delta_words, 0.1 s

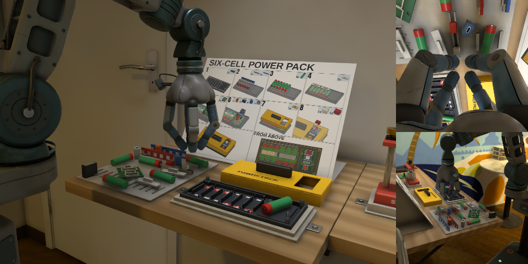R -10 215 769, 4 100 -4, 99 -3 11, 20, tips 0 -19 157, 20 0 157, 0 20 158, -20 0 158. Base. Camera 1095, 0 24 97, 100 -2 0

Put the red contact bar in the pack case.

R left 31 away 41 tipaway 1 ccw 3 tipleft 1 close 6t500501500i499500500m500498500r502500500 B500500500
